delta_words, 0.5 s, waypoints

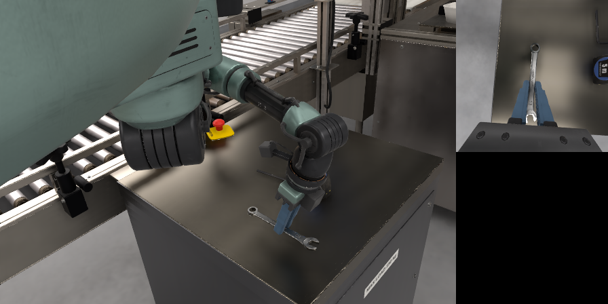R 55 529 586, -24 94 24, 72 1 70, 13. Camera 1420, -5 51 86, 99 10 0

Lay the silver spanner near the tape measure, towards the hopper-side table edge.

R right 44 up 61 away 57 tipaway 0 close 13
